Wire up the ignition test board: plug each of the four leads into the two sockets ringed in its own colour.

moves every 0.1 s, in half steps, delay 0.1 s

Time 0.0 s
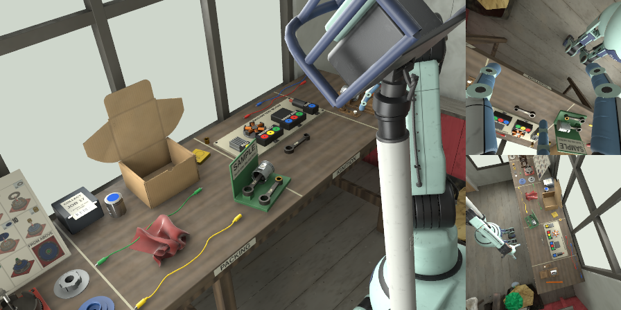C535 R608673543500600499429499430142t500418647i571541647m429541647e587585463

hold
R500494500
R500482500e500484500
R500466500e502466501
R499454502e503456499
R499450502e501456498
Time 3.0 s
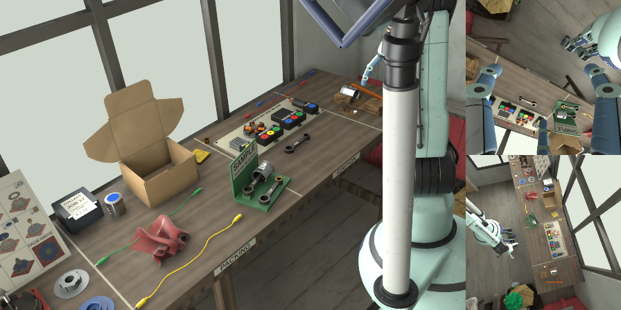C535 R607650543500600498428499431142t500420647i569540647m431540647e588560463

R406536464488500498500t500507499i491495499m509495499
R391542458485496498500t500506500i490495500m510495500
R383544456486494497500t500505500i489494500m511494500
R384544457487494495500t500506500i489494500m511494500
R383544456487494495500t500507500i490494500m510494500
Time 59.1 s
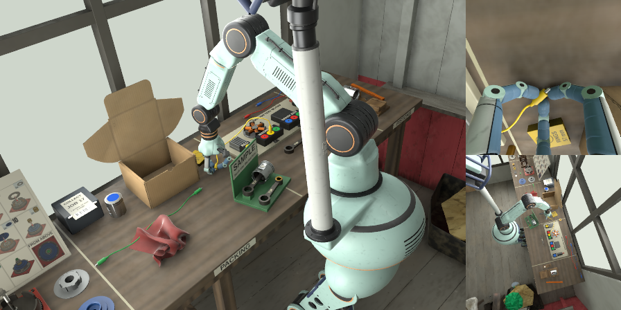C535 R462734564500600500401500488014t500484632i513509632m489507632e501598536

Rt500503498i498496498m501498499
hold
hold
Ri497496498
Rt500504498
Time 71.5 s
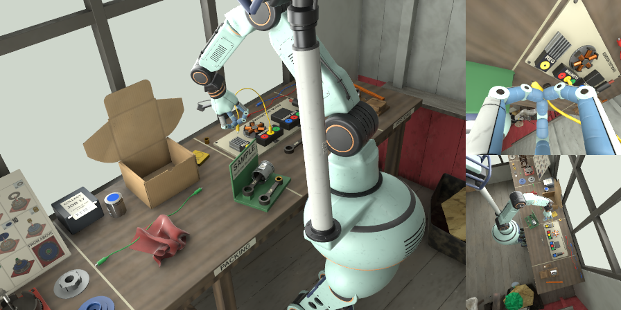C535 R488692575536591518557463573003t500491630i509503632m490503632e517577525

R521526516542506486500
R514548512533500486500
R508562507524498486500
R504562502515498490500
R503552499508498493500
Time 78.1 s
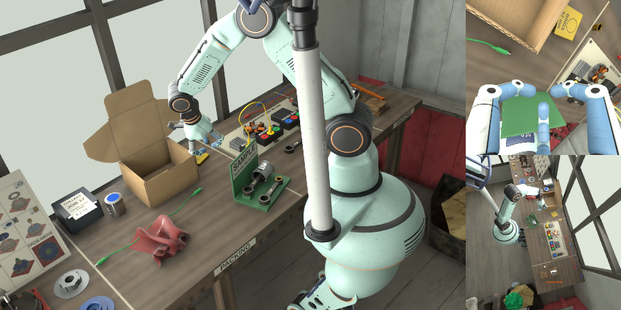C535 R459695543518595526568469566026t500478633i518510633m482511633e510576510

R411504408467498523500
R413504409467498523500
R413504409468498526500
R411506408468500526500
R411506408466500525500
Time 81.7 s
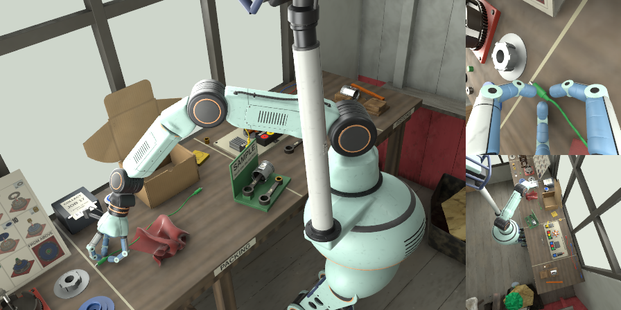C535 R381732464460582459557557559021t500481633i517508633m483508632e473625492

R497510496500500500500t500504500i495499500m504500501
Rt500503500i495499500m504500501
Rt500504500i495499500m504500501
Rt500499500i495499500m505500500
Ri496498500m505499500
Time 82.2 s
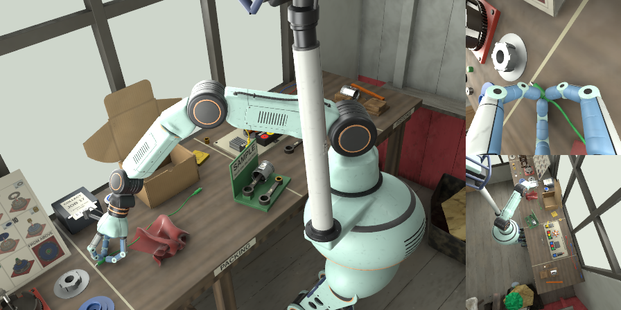C535 R381733463460582459557557559010t500486632i510506632m488505633e472625492

Rt500499500i499500499m502501499
Rt500503498i497499497m503500497
R498500499t500504498i497499497m503501498
R500490500
R500474500i496498498m504499498
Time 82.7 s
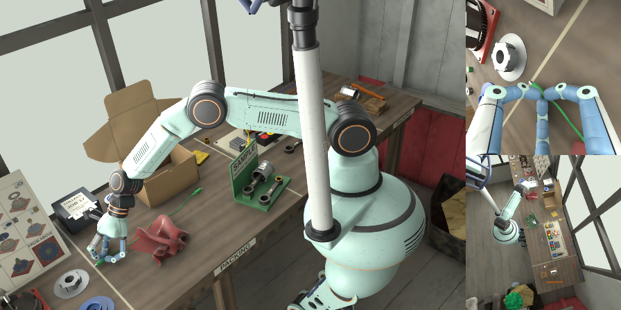C535 R381733463461582459557557559007t500488630i509504632m490505632e473625492

R500460500t500502500i495498497m505498497
R501456498i494498496m505497497
R501462498
R500476500t500502499i494498496m506498496
hold
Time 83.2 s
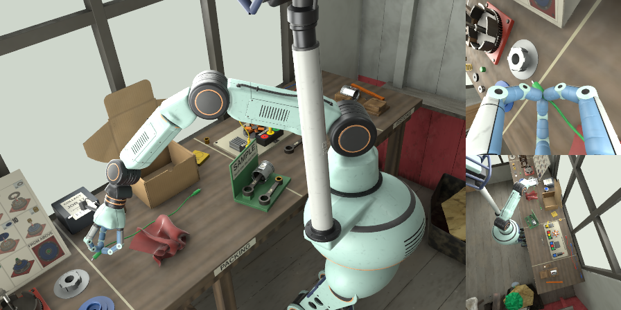C535 R381723463460582459557557559005t500489631i509504632m490504632e475618492

R500498500
hold
Rt500502500
hold
R500498500
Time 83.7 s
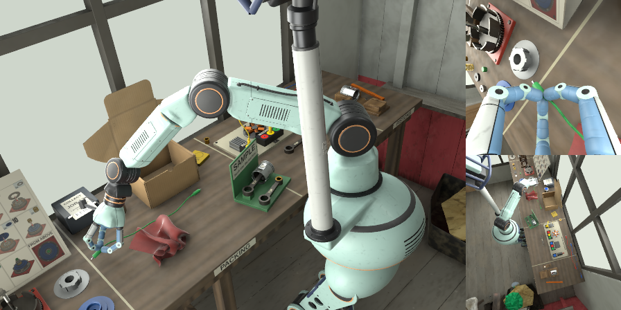C535 R381722463460582459557557559005t500490630i509504632m490504632e475617492

R500492500m507497496
R503480504504496502500i493497496
R509468509509492505500
R522454521513488505500
R539440537518482505500
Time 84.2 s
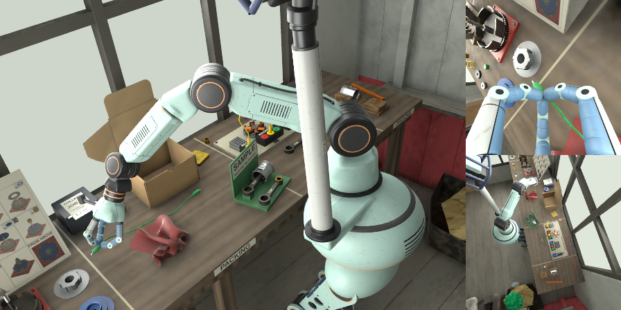C535 R382717465460583461553556564004t500490631i509504632m490504632e477614492

R554436555523478504500
R567438569525476500500
R577446576524474497500
R581452581526470494500
R584458583527468492500
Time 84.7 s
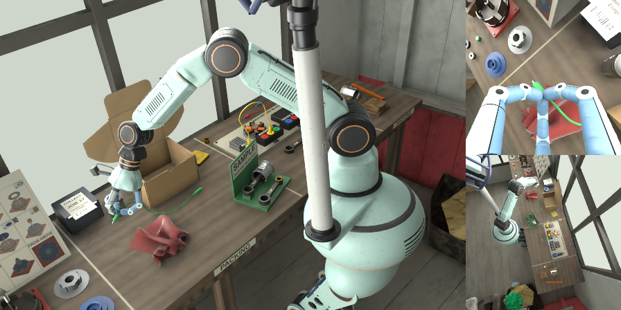C535 R399701482466589471535541584004t500490631i509504633m490504633e489594498

R583464585530464491500
R584470583531460490500
R584476583534460489500
R585478586536460488500
R583480585534462489500
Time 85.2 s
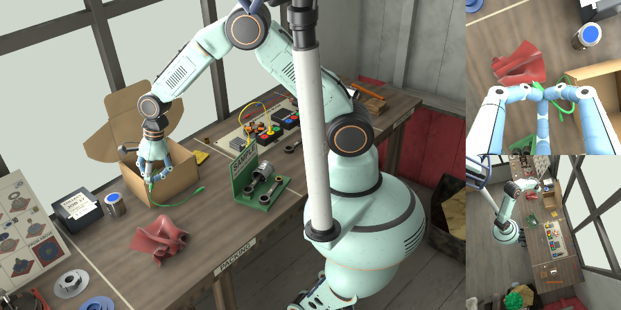C535 R422692505480597488504514599004t500490631i509504633m490504633e503580503

R582482587534464489500
R584482588533466491500
R586482588532466492500
R584482588532468492500
R585480590531472494500
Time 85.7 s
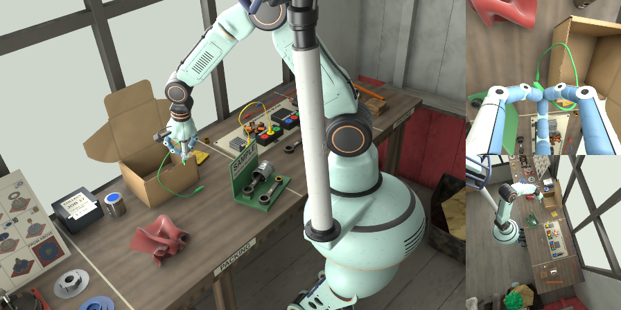C535 R445687529486598511471486595004t500490631i509504633m490504633e517570506

R582478591528474495500
R582478591529474498500
R582478591528474499500
R581474590528474499500
R579472589527474501500
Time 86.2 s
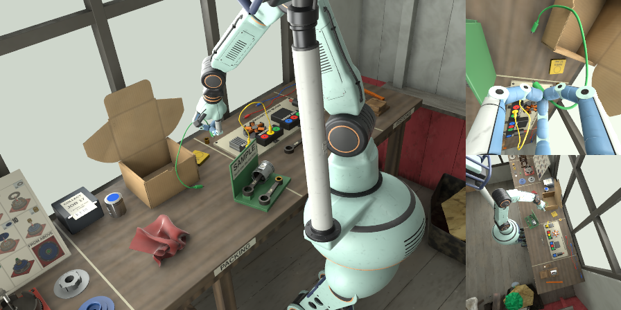C535 R467681554482593531449464578004t500490631i509504633m490504633e534563506

R576470585528474504500
R571470583528476504500
R562470573524478502500
R554472564521478503500
R541478550517482502500
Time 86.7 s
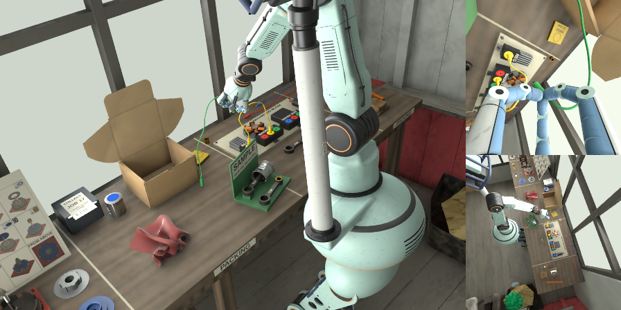C535 R485673575469584546435447554004t500490631i509504633m490504633e547559503

R528484532512490500500
R516488520507494499500
R514492517506494501500
R513492518506494501500
R514490519506494501500
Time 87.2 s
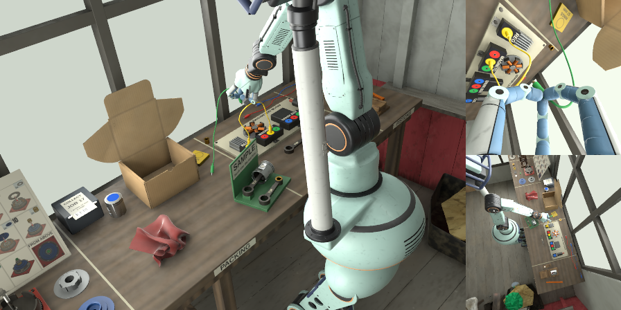C535 R491670583464579550431441542004t500490631i509504633m490504633e550559502

R521490523506490501500
R534488534509484500500
R545490547512478500500
R551496553511474501500
R557508554508472502500
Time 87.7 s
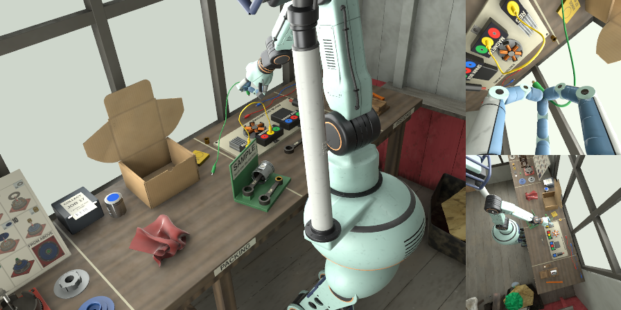C535 R499668592455574550426438526004t500490631i509504633m490504633e551559504

R562526550504470502500
R563548544499472502500
R561568538491474504500
R556586531485480506500
R551598524482490508500
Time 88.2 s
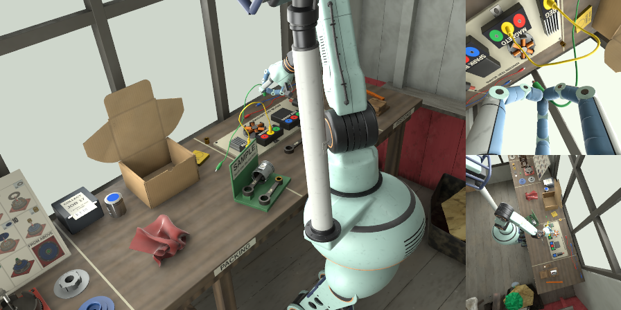C535 R513677603442573537424435508004t500490631i509504633m490504633e553565524

R540596515480498507500
R527588508481500506500
R518578505484502505500
R510562503487502502500
R504544502493502501500
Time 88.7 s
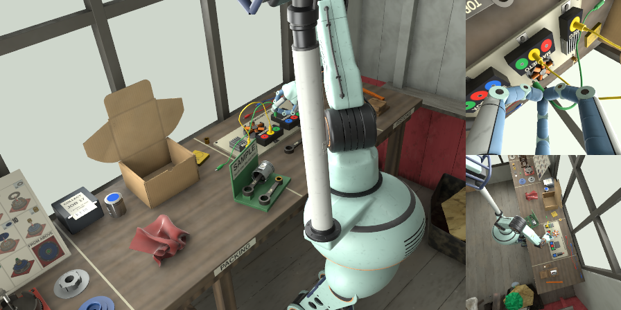C535 R523703607435573521429432518004t500490631i509504633m490504633e558580550

R502528501496500500500
R500516500
R500506500
hold
hold
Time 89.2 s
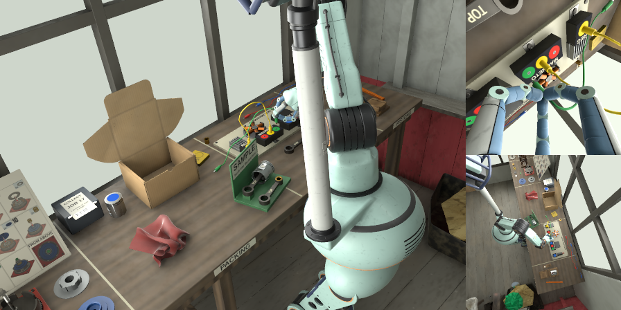C535 R524709607435574518429433520004t500490631i509504633m490504633e558585555

hold
hold
R501514489498500495500
R502524483498500492500
R498522492
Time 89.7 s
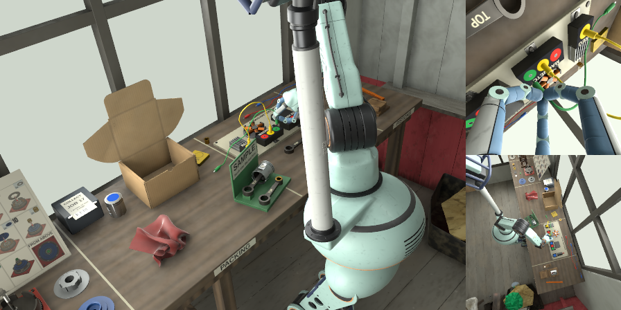C535 R524711605437576518427435520004t500490631i509504633m490504633e558585555

R494514506
R491510511501500498500
R492510510
R495510504
R500508500
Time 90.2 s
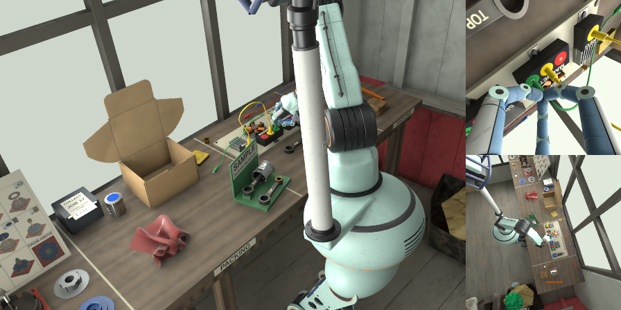C535 R522715606439577518426436520004t500490631i509504633m490504633e556587557

R504508497
R504508497
hold
R500506500t500502499
hold
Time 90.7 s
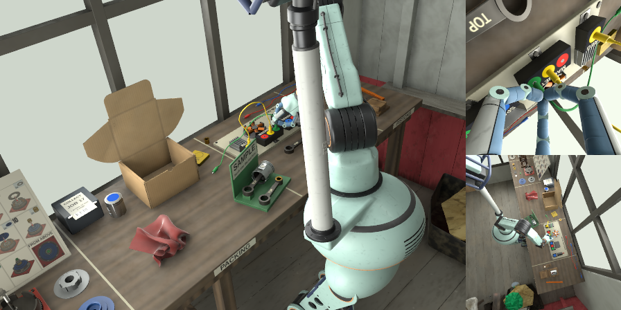C535 R523716606439577518426436520004t500491630i509504633m490505633e557588558

hold
Rt500501500
hold
Rt500501500i492496495m509496495
R500508500t500503498i489495492m511495492
R500512500t500504498i488494492m512494492
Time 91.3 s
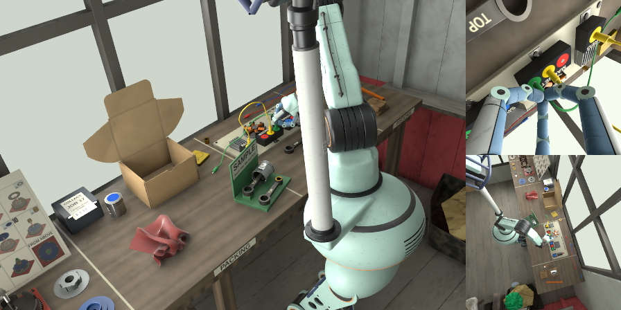C535 R523716606439577518426436520003t500492630i509504632m490504632e557588558

R500516500
R500518500
hold
R500512500
hold
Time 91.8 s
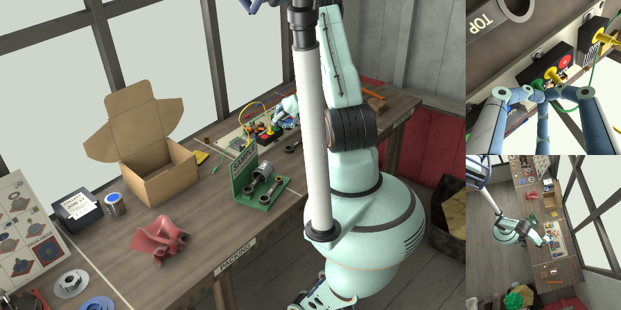C535 R523717606438577518426436520002t500494629i509504632m490505632e557589559

hold
R498502499
R498494499
R498486499t500503498
R500482500i488494491m513495491
R500484500t500505497i487495491m513495491
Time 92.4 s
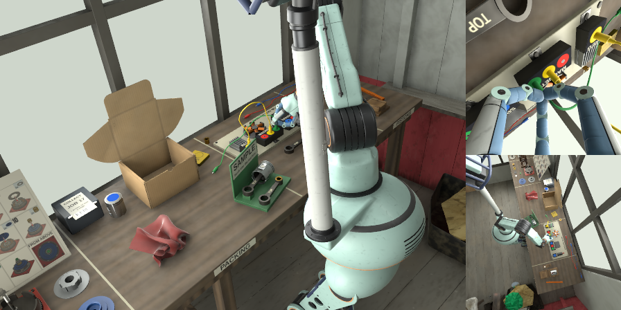C535 R523716606439577518426436520001t500492630i508502633m491503633e557588558

hold
R501498498t500505497i488496492m510496493
Rt500506496i488495491m510495492
hold
Rt500502498i494498494m505498495
Rt500493501i503504498m496504499
